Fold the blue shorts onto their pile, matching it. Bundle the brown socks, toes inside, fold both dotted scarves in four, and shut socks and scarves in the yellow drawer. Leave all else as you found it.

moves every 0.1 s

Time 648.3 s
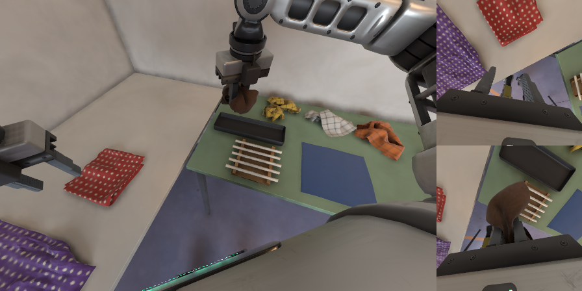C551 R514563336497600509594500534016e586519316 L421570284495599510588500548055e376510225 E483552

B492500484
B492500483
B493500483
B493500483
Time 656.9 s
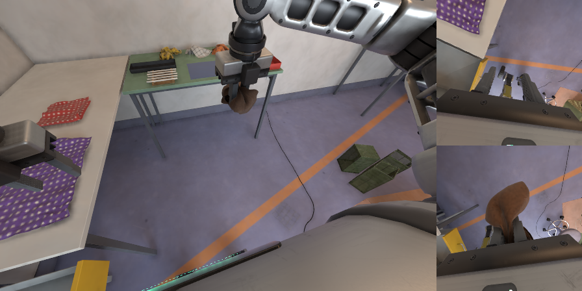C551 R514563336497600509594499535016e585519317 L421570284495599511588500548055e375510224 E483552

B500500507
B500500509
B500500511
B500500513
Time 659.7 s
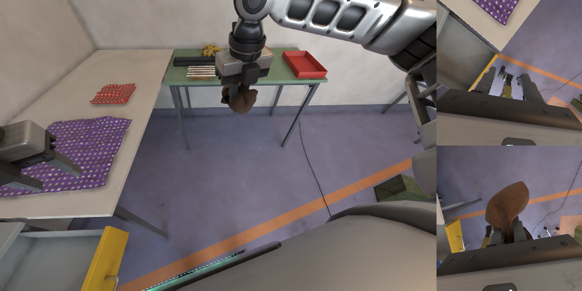C551 R514563336497600509594499535016e585519317 L421570284495599511588500548055e375510224 E483552

B500500517
B500500517
B500500517
B500500516
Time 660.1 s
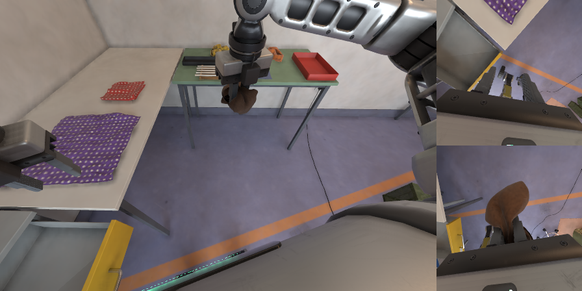C551 R514563336497600509594499535016e585519317 L421570284495599511588500548055e375510224 E483552

B500500515
B500500513
B500500512
B500500510
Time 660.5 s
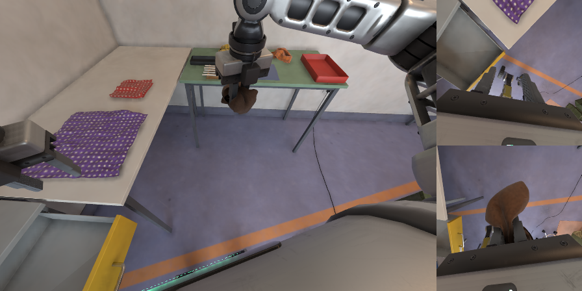C551 R514563336497600509594499535016e585519317 L421570284495599511588500548055e375510224 E483552

B500500508
B500500505
B500500503
hold
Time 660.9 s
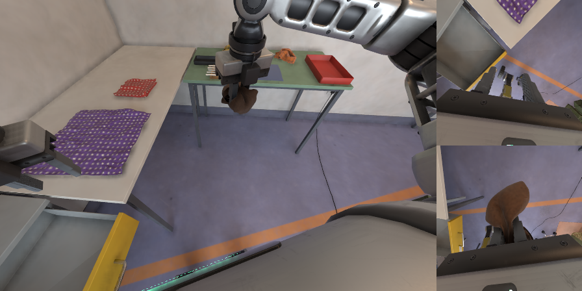C551 R514563336497600509594499535016e585519317 L421570284495599511588500548055e375510224 E483552

B500500502
B500500504
B500500507
B500500509
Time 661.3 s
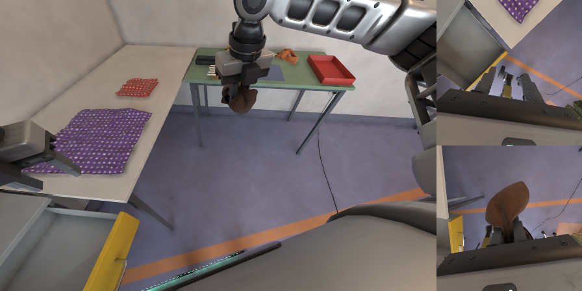C551 R514563336497600509594499535016e585519317 L421570284495599511588500548055e375510224 E483552

B500500511
B500500513
B500500515
B500500516
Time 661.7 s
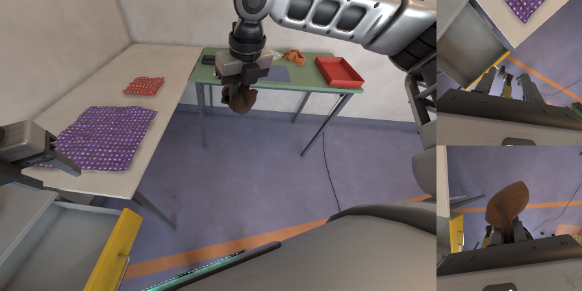C551 R514563336497600509594499535016e585519317 L421570284495599511588500548055e375510224 E483552

B500500516
B500500516
B500500517
B500500517
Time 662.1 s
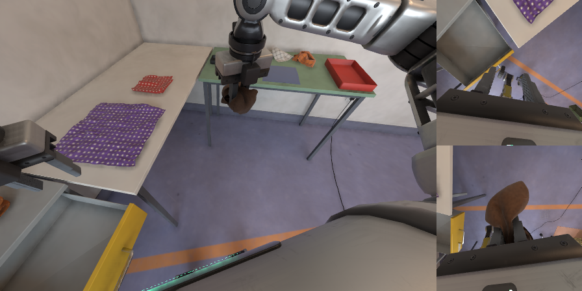C551 R514563336497600509594499535016e585519317 L421570284495599511588500548055e375510224 E483552

B500500516
B500500515
B500500514
B500500512
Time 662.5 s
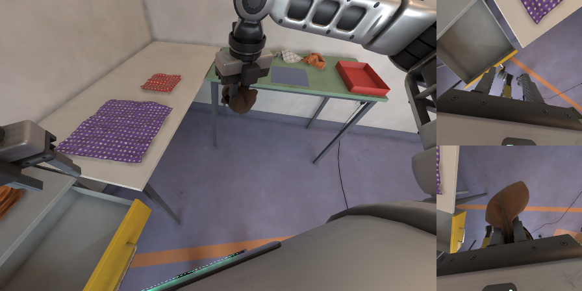C551 R514563336497600509594499535016e585519317 L421570284495599511588500548055e375510224 E483552

B500500510
B500500508
B500500506
B500500504
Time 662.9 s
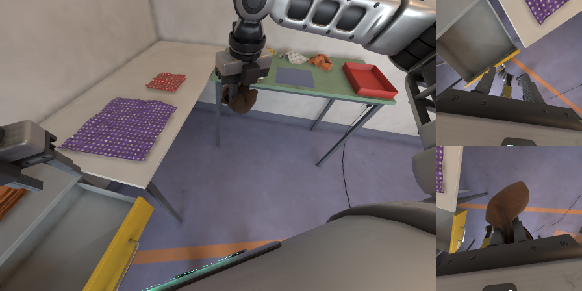C551 R514563336497600509594499535016e585519317 L421570284495599511588500548055e375510224 E483552

hold
B500500502
B500500504
B500500506
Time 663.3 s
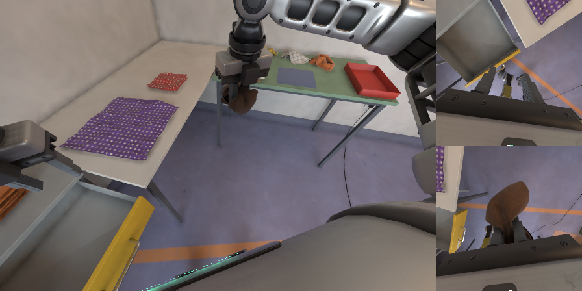C551 R514563336497600509594499535016e585519317 L421570284495599511588500548055e375510224 E483552

B500500508
B500500511
B500500513
B500500514
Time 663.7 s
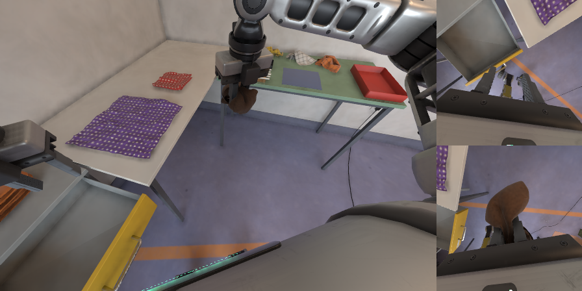C551 R514563336497600509594499534016e585519317 L421570284495599511588500548055e375510224 E483552

B500500515
B500500516
B500500517
B500500517
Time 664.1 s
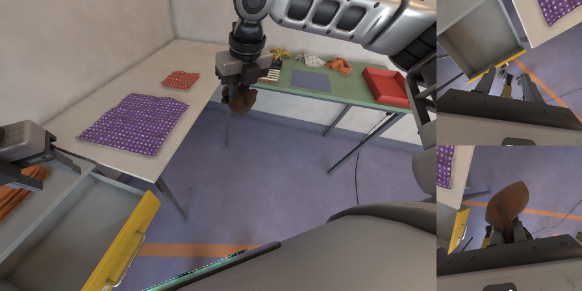C551 R514563336497600509594499534016e585519317 L421570284495599511588500548055e375510224 E483552

B500500517
B500500516
B500500515
B500500514
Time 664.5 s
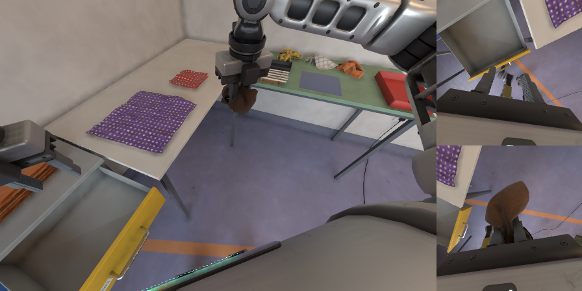C551 R514563336497600509594499534015e585519317 L421570284495599511588500548055e375510224 E483552

B500500513
B500500511
B500500509
B500500507
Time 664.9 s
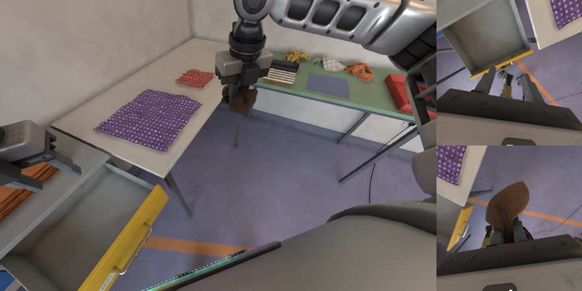C551 R514563336497600509594499534015e585519317 L421570284495599511588500548055e375510224 E483552

B500500504
hold
B500500501
B500500503
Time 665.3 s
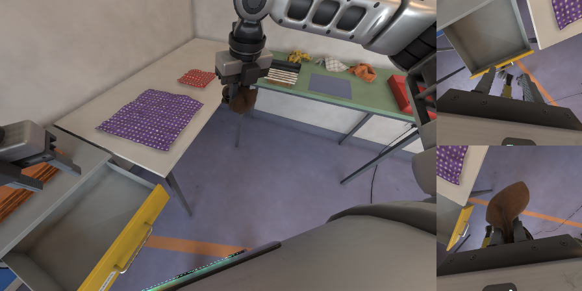C551 R514563336497600509594499534015e585519317 L421570284495599511588500548055e375510224 E483552

R500500500500499500500 B500500506
B500500508
B500500510
B500500512
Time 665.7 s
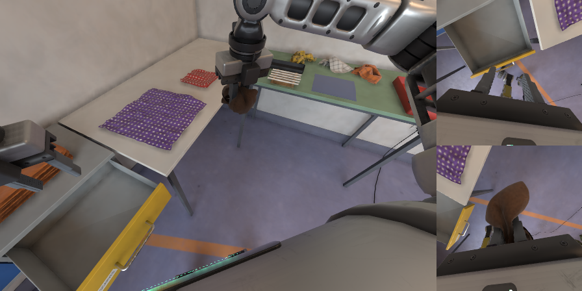C551 R514563337497600509594499535015e585519317 L421570284495599511588500548055e375510224 E483552

B500500514
B500500515
B500500516
B500500517
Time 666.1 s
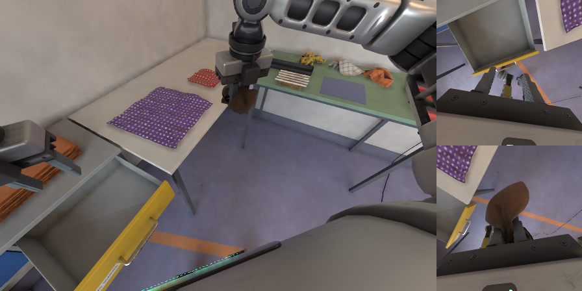C551 R514563337497600509594499535015e585519317 L421570284495599511588500548055e375510224 E483552

B500500517
B500500517
B500500516
B500500516
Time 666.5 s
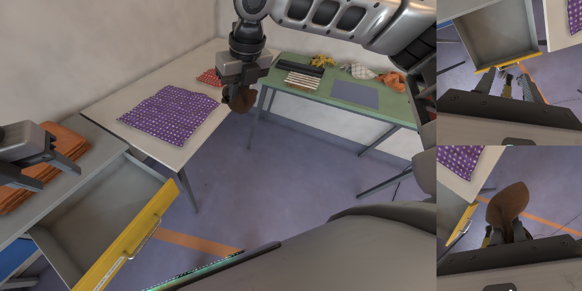C551 R514563337497600509594499535015e585519317 L421570284495599511588500548055e375510224 E483552

B500500515
B500500513
B500500511
B500500509
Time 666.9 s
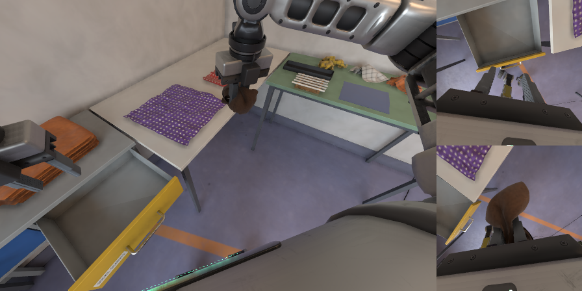C551 R514563337497600509594499535015e585519317 L421570284495599511588500548055e375510224 E483552

B500500507
B500500505
hold
B500500505
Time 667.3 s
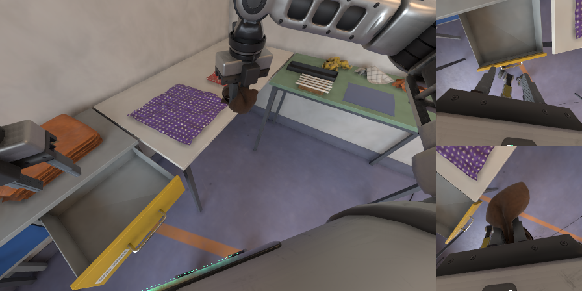C551 R514563337497600509594499535015e585519317 L421570284495599511588500548055e375510224 E483552

B500500514
B500500527
L499500499 B500500540
R498500500 B500500551
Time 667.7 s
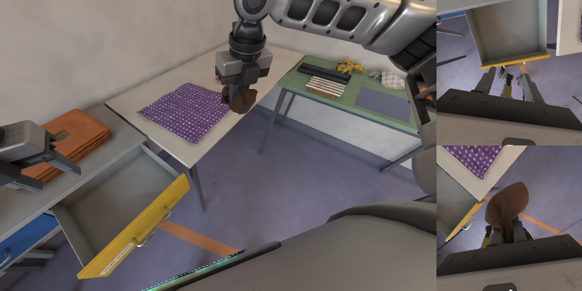C551 R514563337497600509594499535015e583519318 L421570284495599510588500548055e375510222 E483552

B500500561
R499500500500499500500 B500500568
B500500573
B500500575
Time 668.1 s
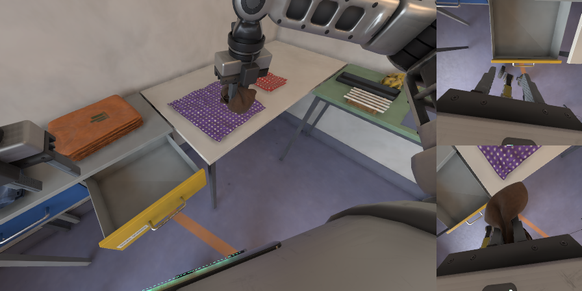C551 R513563337497600509594499535015e582519319 L420570284495599511588500548055e375510220 E483552

B500500576
B500500574
B500500570
B500500563
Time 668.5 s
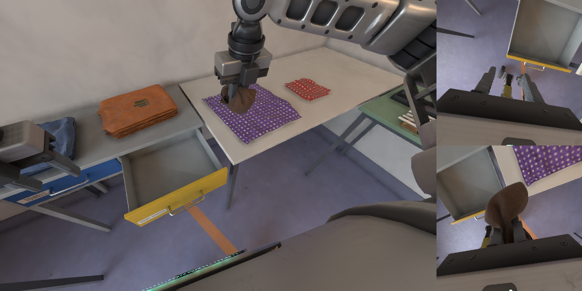C551 R513563337498600509594499535015e582519319 L420570284495599511588499548055e375510221 E483552

B500500554
L500500500 B500500543
B500500531
R501499500 B500500519
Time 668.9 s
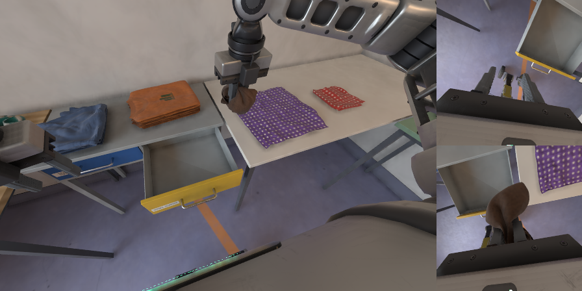C551 R513563337498600509594499535015e584519318 L420570284495599511588499548055e375510223 E483552

L501500501
R501500500 B501500500
B502500499
B504500500
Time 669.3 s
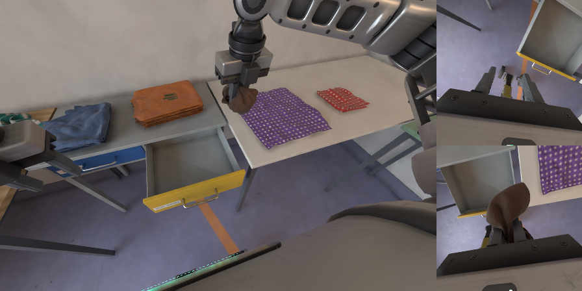C551 R514563337497600509594499535015e585519317 L421570284495599511588500548055e375510224 E483552

B506500500
R500500500 B507500500
B508500500
B509500500
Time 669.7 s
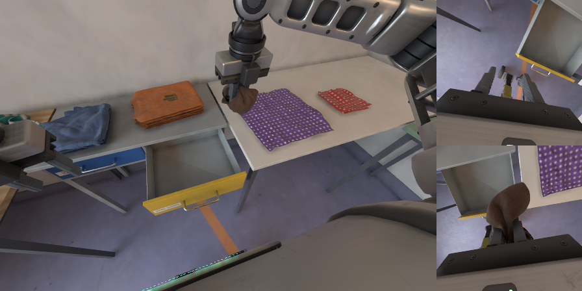C551 R514563337497600509594499535015e585519317 L421570284495599510588500548055e375510225 E483552

B509500500
R500500500 B510500500
B510500500
B510500500
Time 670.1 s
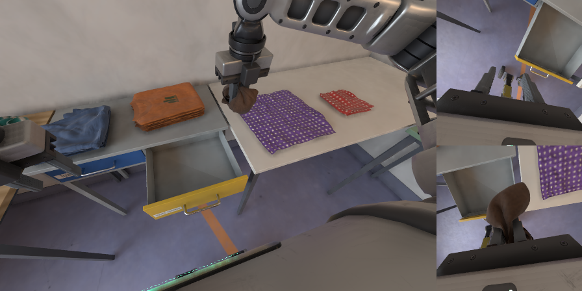C551 R514563336497600509594499535015e585519317 L421570284495599511588500548055e375510225 E483552

B510500500
B510500500
B509500500
B508500500
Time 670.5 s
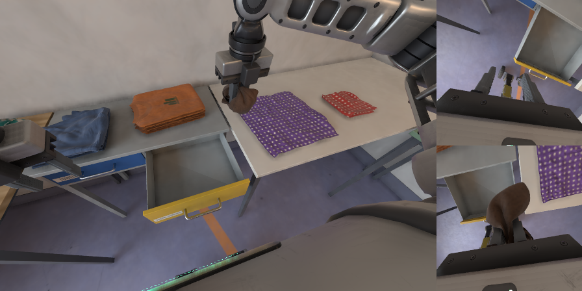C551 R514563336497600509594499535015e585519317 L421570284495599510588500548055e375510225 E483552

B508500500
B507500500
B505500500
B503500500
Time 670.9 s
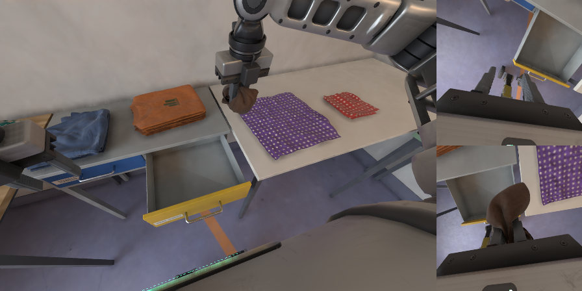C551 R514563336497600509594499535015e585519317 L421570284495599510588500548055e375510225 E483552

hold
hold
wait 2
E504502
E522508
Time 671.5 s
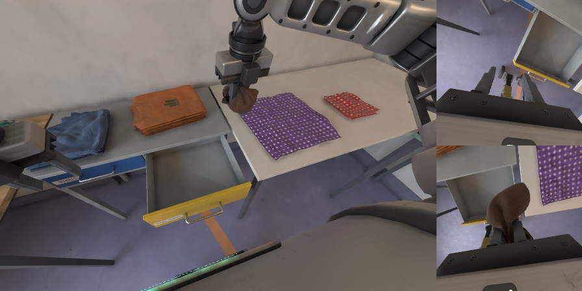C551 R514563336497600509594499535015e585519317 L421570284495599511588500548055e375510225 E483552

E548516
E566522
E563521
E542514
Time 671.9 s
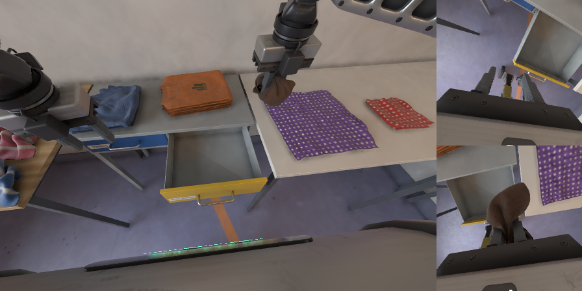C556 R537561332499600510599499513015e602518297 L435569302497599511596500527055e377509254 E496556

hold
hold
hold
hold
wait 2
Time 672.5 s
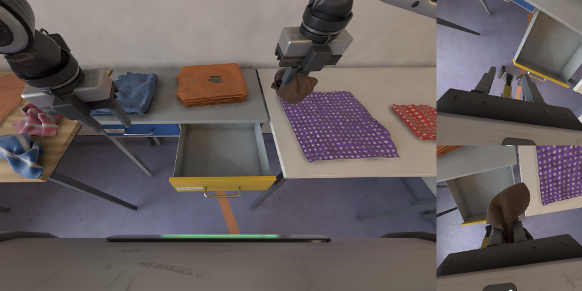C557 R545561330500600510600499506015e607517290 L440568307498599512598500520055e379508264 E500557

hold
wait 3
R498506502
R496513504501500500500
R493521506502501500500
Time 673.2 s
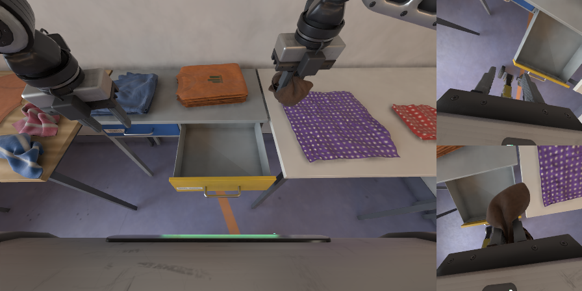C557 R544563330500599510600499505015e606518290 L440568307498599512598500520055e379508264 E500557

R491528508503501500500
R490534510503502501500
R490537510504502501500
R491538510504502501500
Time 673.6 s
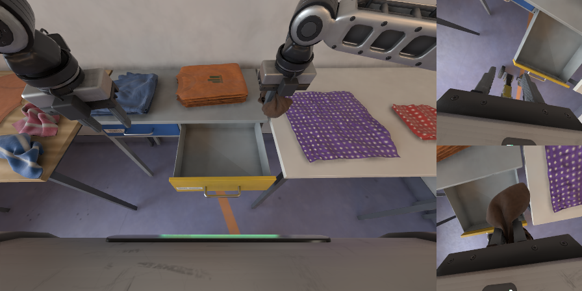C557 R539580335500599515600500501015e604525293 L440568307498599512598500520055e379508264 E500557

R491538509504502501500e493516505
R492539508504501500500e493513505
R493539507504501500500e491517505
R494539507503500500500e494518503
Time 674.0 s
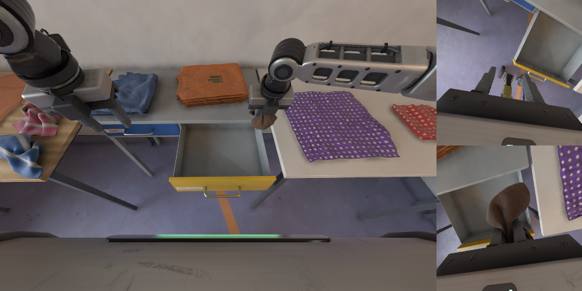C557 R536594338501598520600499499015e600532295 L440568307498599512598500520055e379508264 E500557

R494538507503499501500
R495539506503498500500
R495539505504498500500
R496540505504499500500
